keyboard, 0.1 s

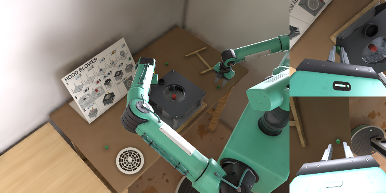R 445 1227 975, 0 100 0, 70 0 -71, 37. L 9 1139 846, 0 100 0, 100 0 -7, 16. Base. Camera 1277, 0 81 58, 100 0 0

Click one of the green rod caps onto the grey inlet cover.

L> d1 r1 z10
